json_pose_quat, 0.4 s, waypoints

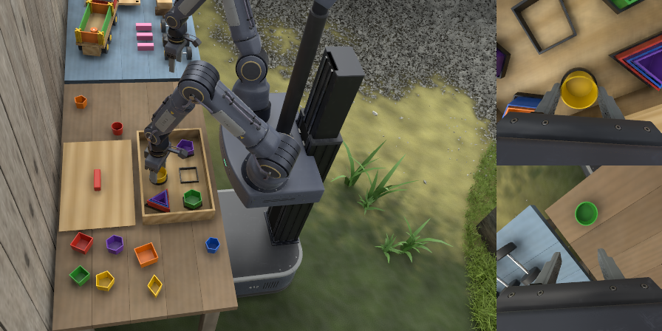R 300 -438 131, 0 0 -100, 48 88 0, 59. L 403 24 42, 0 0 -100, 50 87 0, 59. Base. Camera 482 1043 1439, -23 -58 -79, -97 19 14
{"right": {"position": [0.300, -0.438, 0.131], "rotation": [0.001, -0.248, -0.969, 0.000], "gripper": 0.059}, "left": {"position": [0.403, 0.024, 0.042], "rotation": [0.000, -0.259, -0.966, -0.002], "gripper": 0.059}, "base": [0.000, 0.000, 0.000]}

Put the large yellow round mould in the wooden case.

{"right": {"rotation": [0.001, -0.248, -0.969, 0.001]}, "left": {"gripper": 0.074}}
